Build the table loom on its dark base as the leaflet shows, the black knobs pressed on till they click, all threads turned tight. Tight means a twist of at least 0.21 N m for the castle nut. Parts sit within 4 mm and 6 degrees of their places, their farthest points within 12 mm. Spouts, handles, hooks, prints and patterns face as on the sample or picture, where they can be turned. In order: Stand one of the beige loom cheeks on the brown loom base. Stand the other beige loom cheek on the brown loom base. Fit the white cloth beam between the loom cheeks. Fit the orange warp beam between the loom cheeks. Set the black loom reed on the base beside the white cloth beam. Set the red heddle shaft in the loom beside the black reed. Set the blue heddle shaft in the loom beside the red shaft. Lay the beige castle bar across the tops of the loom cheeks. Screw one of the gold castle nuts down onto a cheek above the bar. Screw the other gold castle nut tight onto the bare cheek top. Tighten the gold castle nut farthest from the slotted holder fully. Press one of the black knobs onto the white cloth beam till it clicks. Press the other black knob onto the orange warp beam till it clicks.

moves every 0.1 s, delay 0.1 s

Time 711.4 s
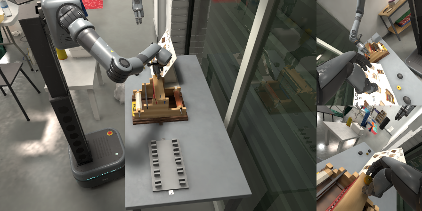C545 R501731542501600499467501594035t517521624i526572625m506573625r487540567e461655453 L470685640511599496478506597052t517488624i527419625m506419625r487460566e375629668

R500499501500445501500
R500500501500445501500
R499500501500445500500
R499500501499445500500
R499499501499445500500
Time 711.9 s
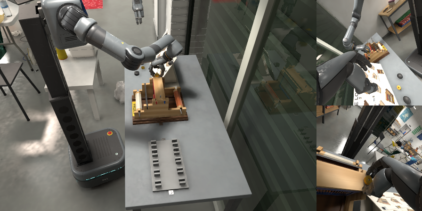C545 R501730542500600501402500519035t517521624i526572625m506573625r487540567e473655476 L470685640510599496478506597052t517488624i527419625m506419625r487460566e375629668

R499499501499445500500e508491531
R499500501499445499500t500506500i499494500m500495500e510483524
R500500501500446499500e513475519
R499499500500451500500t500506500i499494500m500495500e511475512
R499499499499461500500t500502500i500498500
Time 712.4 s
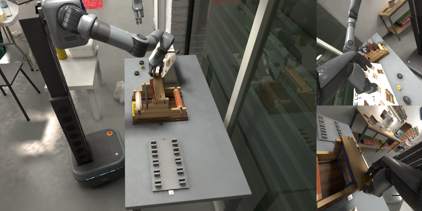C545 R501730543500600501434500425027t517525624i525568625m506569625r487540567e479648492 L470685640510599496478506597052t517488624i527419625m506419625r487460566e375629668

R500500500499482500500t500505499i500496499m500498499r500500499
R500501500500509500500t501514496i499492498m500494498r500500497
R501501500500531500500t502522492i499487496m500491496e498503498
R501501499500545500500t503522492i499487496m500491497r500500497
R500500500500552500500t504522492i499484495m500491497r500500497
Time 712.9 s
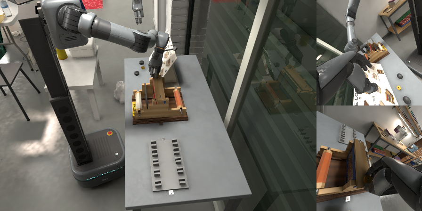C545 R501730543500600500443500418018t516531623i525567625m506563623r487541564e480645493 L470685640511599496478506597052t517488624i527419625m506419625r487460566e375629668

R500500499500554500500r500500497e497504480
R499500498500554500500r500500497
R499499499500554500500t505521493i499486496m500493497r500500497
R499499499501554501500t505519494i499488497m500495498
R499499499501554500500t505516495i499490497m500497498r500501498
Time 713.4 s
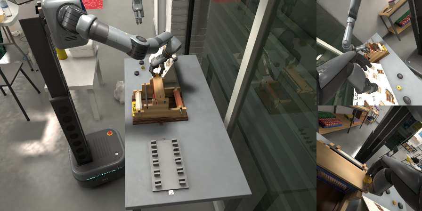C545 R501730543500600499400500505017t515530623i525565625m506562623r487541560e478648481 L470685640510599496478506597052t517488624i527419625m506419625r487460566e375629668

R498499499500554500500t504513497i499491498m500498500r500501498
R498499499501554500500t504510498i499493498m500499500
R498499499501551500500t504509498m500499500r500501499e482491458
R498500499501547500500t504507498i499494498m500500499
R498500500500544499500t503505499i500495499m500501500
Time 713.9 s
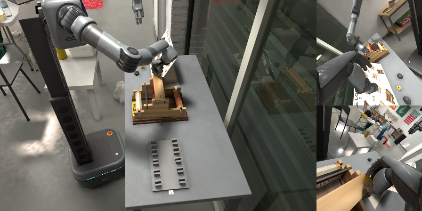C545 R501730542500600499445501583018t516529623i525566625m506563624r487542557e469646457 L470685640510599496478506597052t517488624i527419625m506419625r487460566e375629668

R497500501500540500500i499494499e482500476
R496499501501537500500t503510498i499492498m500498500r500500501e476514480
R496499501501537499500t503517495i499489497m500495498e470526483
R496499502501539499500t503516495
R497499503501542499500t503515496m500495498r500501499
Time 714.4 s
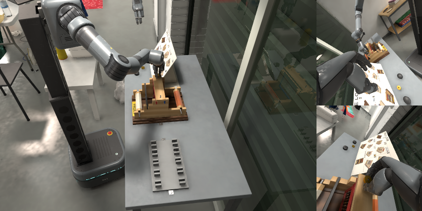C545 R501731542499600499528502596018t517529623i525566625m506563624r487542557e457650445 L470685640510599496478506597052t517488624i527419625m506419625r487460566e375629668

R498499502500546499500t504512497i499490498m500496499
R498499501499551498500t504511497
R499499501499554498500t504510498i499491498m500497499
R500499501500555499500t503508498i499492497m500498499e474543542
R500499502499554499500t502506499i499494498m500499500
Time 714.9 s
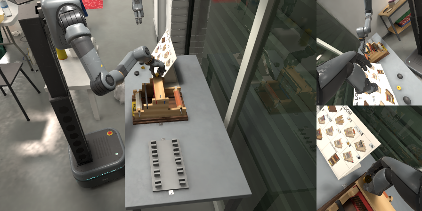C545 R500731543499600500593501537018t517529623i525566626m506562624r486543557e437676452 L470685640510599496478506597052t517488624i527419625m506419625r487460566e375629668

R500499502499554499500t502505499m500501501r500499501
R501499501499555499500i500496499r500499502e493522561
R501499501499555500500t502506499m500501500
R501499502499548500500t501503500i500498500r500500501
R501499502498537500500t500501500i500501500m500499500r500501499
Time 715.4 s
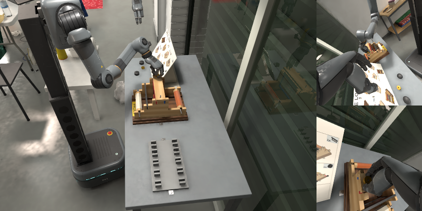C545 R500730543499600501579501438020t517527624i525565625m506563624r487542558e431690482 L469685640511599496478506597052t517488624i527419625m506419625r487460566e375629668

R501499501498523500500t501500500m500501500
R500499501499510500500t501499500i500502500
Rt501498500i500503500m500502500r500500499
Rt500497500i500504500m500503500
Rt500495499i501506500m500508500r500498504
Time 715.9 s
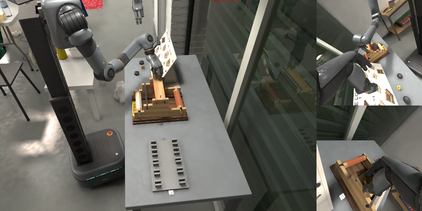C545 R500730543499600500550500413025t517525624i525567625m506565624r486543557e431691496 L470685640510599496478506597052t517488624i527419625m506419625r487460566e375629668

Rm500507500r500497506
Rt500498500r500498507
R500500500500492500500r500499505e502500489
R500500499500480500500r500500504
R500499498500468500500
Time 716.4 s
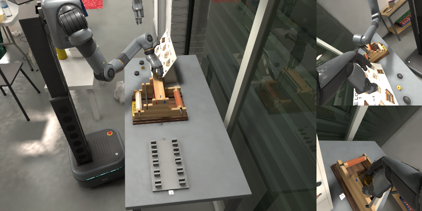C545 R500730544499600500554500416036t517520624i526573625m506573624r487540564e431691494 L470685640510599496478506597052t517488624i527419625m506419625r487460566e375629668

R500499499501457500500e501495450
R499499499501450500500
R499499500500448500500e506482442
R499499500500448500500
R500499500501449500500e513469448
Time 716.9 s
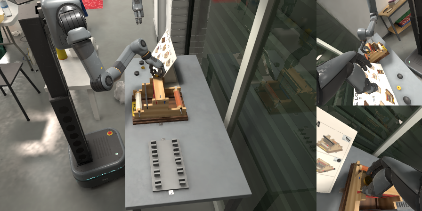C545 R500730543499600499598501482036t517521624i526573625m506573624r487540566e433686468 L470685640511599496478506597052t517488624i527419625m506419625r487460566e375629668

R500499500501449500500
R500499500501448500500
R500499501501448500500
R501499500501449501500
R502499500501453501500
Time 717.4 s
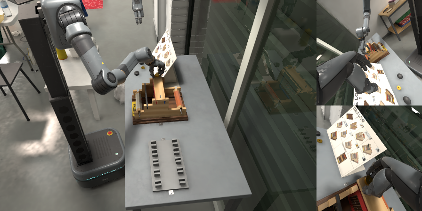C545 R499730543500600499569501572036t517521624i526573625m506573624r487540566e444666446 L470685640511599496478506597052t517488624i527419625m506419625r487460566e375629668

R503499499501458501500
R503499499501462500500
R503498499501463500500
R502498500500462501500
R501498501500460501500t500505500i500495500m500497501
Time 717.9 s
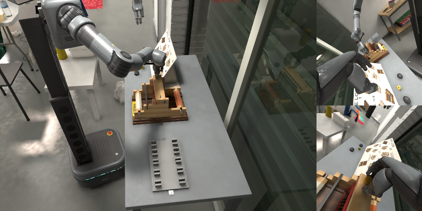C545 R500731542501600499496501600036t517521624i526573625m506573624r487540566e463644448 L470685640510599496478506597052t517488624i527419625m506419625r487460566e375629668

R501498502500455501500t500506500i499494500m500495501
R501499502500453501500t500506500i499494500m500495500
R500499503500460501500t500505500i500495500m500494500
R500498502500475500500t500505499i500496499m500497499
R500499501500499500500t501514496i499493498m500494498r500500498
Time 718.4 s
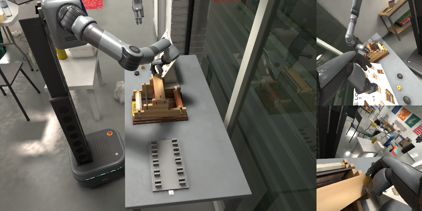C545 R501730542500600500426500567024t517527624i525567625m506567625r487540566e472648464 L470685640510599496478506597052t517488624i527419625m506419625r487460566e375629668

R500499500499522500500t502522492i499489496m500491496r500500497
R500499499499538500500e488492471
R499499499500546500500t503520493i499486496m500491496r500500497
R499499499501545500500t504522493i499485496m500490496r500500497
R499499500501542500500t504523492
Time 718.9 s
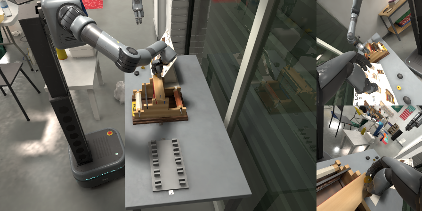C545 R501731542500600499460501592018t516530623i525566625m506564624r487540563e468645455 L470685640510599496478506597052t517488624i527419625m506419625r487460566e375629668

R499499501500539500500t504522493i499486496m500491497r500500497e478510478
R499499502501538500500t504519494i499489497m500493498e468530481
R499499501501540500500t503514496i499491497m500496498r500501497
R499499500500543500500t503511497i499493498m500497499
R499499501500546499500t503507499i500494499m500499500r500501498
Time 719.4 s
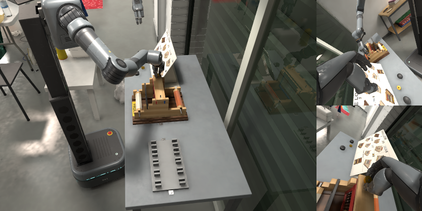C545 R500731542499600500527501596018t516530623i525566625m506563624r487540559e454654444 L470685640510599496478506597052t517488624i527419625m506419625r487460566e375629668

R499499501500549499500r500501499
R500499500500551499500t503509498i499493498m500497499r500501499
R500500500499552499500t502507498i499494498m500498499r500501499
R500500500499551499500t502505499i500495499r500501500
R501500500499551500500t502504499i500496499m500500499r500500502
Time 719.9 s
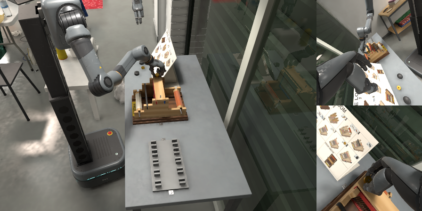C545 R500730543499600500595501530020t517529624i525566625m506564624r486542557e435679455 L470685640510599496478506597052t517488624i527419625m506419625r487460566e375629668

R501500500499551500500t502507499i499494499m500499500e491523555
R500500501499551500500t502509498m500499500r500500501
R500500501499549500500t501508498i500495499
R500500501499541500500t501503499i500499499
R500500500499531500500t500499500i500501500m500501500e503501535
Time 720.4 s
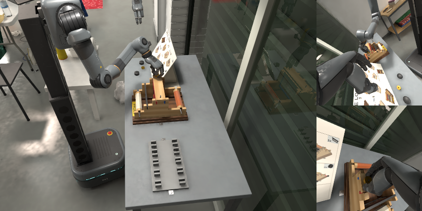C545 R500730543499600501580501440020t516528624i525565625m506564624r486543558e429691484 L469685640511599496478506597052t517488624i527419625m506419625r487460566e375629668

R500500500499517500500t501498500i500502500m500502500
Rt501498500i500502500m500503499
Rt501497500i500503500
Rt500495500i501506500m500506500r500499501
Rr500498504
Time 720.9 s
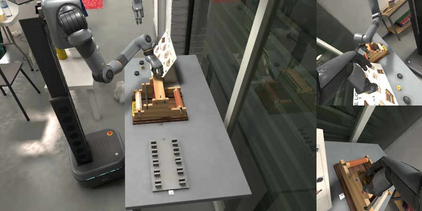C545 R500730543500600500560500420026t517525624i525568625m506566623r486543558e430691493 L470685640510599496478506597052t517488624i527419625m506419625r487460566e375629668

Ri500503500m500504501r500499505
R500500500500499500500m500502501r500499505
R500499499500488500500r500499504
R499499499500475500500r500499503
R499500498500461500500r500500502
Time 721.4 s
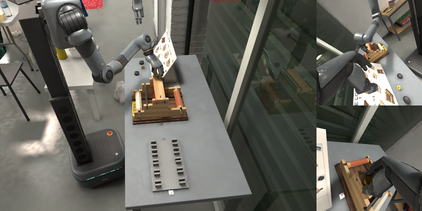C545 R500730544500600500562500422035t517521624i526573625m506572624r487541564e429691491 L470685640510599496478506597052t517488624i527419625m506419625r487460566e375629668

R500499498500451500500e504490443
R499499499501447500500r500500501
R499500500501445500500e510475441
R500500500500445500500
R500499500501446500500
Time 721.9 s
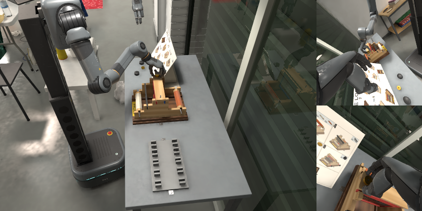C545 R500730543500600499600500504035t517521624i526573625m506572625r487540567e432684462 L470685640511599496478506597052t517488624i527419625m506419625r487460566e375629668

R500499501501446501500
R500499501501446501500e541447471
R501499500501451500500
R502499499501456500500
R502499499501459501500
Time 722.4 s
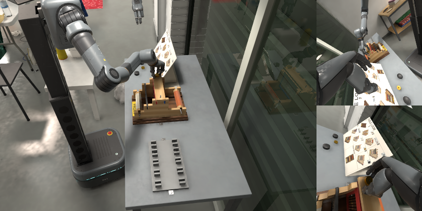C545 R499731543500600499550501587035t517521624i526573625m506572625r487540567e449660444 L470685640511599496478506597052t517488624i527419625m506419625r487460566e375629668

R503498499500461501500
R503498499500462500500e524484518
R501499500500458501500
R500499501500452501500
R501498502501448501500
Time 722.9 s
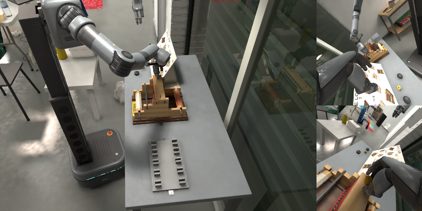C545 R500731542501600499475501597035t517521624i526573625m506572625r487540567e465646451 L470685640511599496478506597052t517488624i527419625m506419625r487460566e375629668

R501499502500447501500
R500499503500446501500
R499499502499445501500
R500499501499445500500e515497547
R500499501499445500500
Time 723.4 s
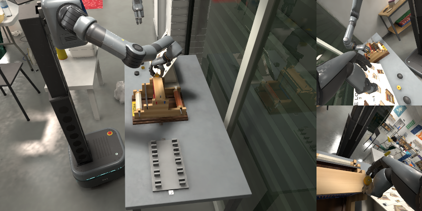C545 R501731542500600501405499530035t517521624i526573625m506572625r487540567e475650474 L470685640510599496478506597052t517488624i527419625m506419625r487460566e375629668

R500499501499445499500
R500499501499446499500
R500499501499446500500t500506500i499494500m500495500e504493522
R499499501499445500500e506486516
R500499501500451499500i499493500m500495500e507482509
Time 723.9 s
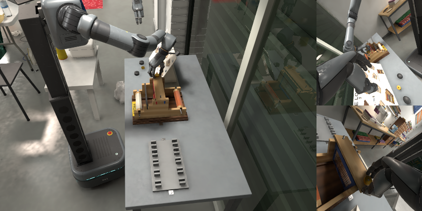C545 R501730543499600501426500433033t517522624i526572625m506571625r487540567e479648491 L470685640510599496478506597052t517488624i527419625m506419625r487460566e375629668

R500499500500461499500i500498500m500498500
Rt501506499i500496499m500498499r500500499
R500500500500509500500t501515495i499492497m500494497r500500497
R501501500500531500500t502524492i499487496m500490496
R501501500499545500500t503523492i499487496r500500497e498506500
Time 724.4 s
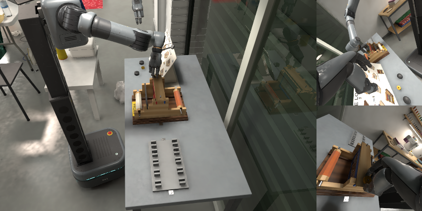C545 R500730543500600500465500406020t516529623i525566625m506565623r487540566e480643493 L469685640511599496478506597052t517488624i527419625m506419625r487460566e375629668

R500500499499552500500i499485496m500491497r500500497
R500500499500554500500m500491497r500500497
R500500499501554501500t504522492r500500497e496504475
R499500499501554500500r500500497
R499500499500542500500t504520493i499488496m500494497
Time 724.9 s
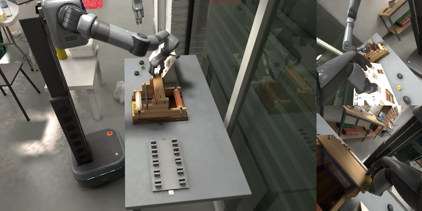C545 R501730543500600500403500475018t515530623i525565625m506563623r487540561e479647487 L470685640510599496478506597052t517488624i527419625m506419625r487460566e375629668

R499499499500520501500t504518495i499490497m500495498r500501498
Rt504516495m500496498r500501498
Rt504515496i499491497m500496499
Rt503511497i499493498m500498500r500501499
Rt503509498m500499500
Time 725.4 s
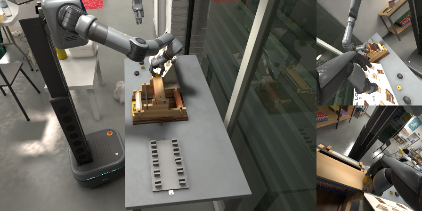C545 R501730542499600500401499513018t516529623i525565625m506563623r487541557e477647479 L470685640510599496478506597052t517488624i527419625m506419625r487460566e375629668

R499500499500505500500t503512497m500498499r500501499
R499500499500525500500t503514496i499492497m500497498
R499500499500545500500t503516495i499491497m500496498
R499499499500553500500t503518494i499490497m500496498
R498499498501554500500t503522493i499488497m500494498
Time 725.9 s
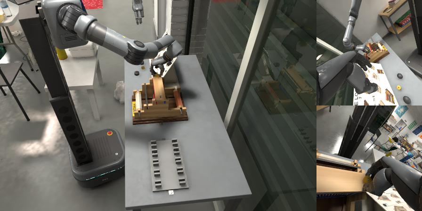C545 R501731543500600499412500547019t517529623i525565624m506562623r486542556e475648471 L470685640510599496478506597052t517488624i527419625m506419625r487460566e375629668

R498499499501553500500t504523492i499487496m500493497
R498499499500552500500t505524492i499485496m500491497e483486463
R497499500500547500500
R496499501501541500500t505522493i499486496m500492497e478507476
R496499502501539500500t504519494i499488496m500494497e467529479
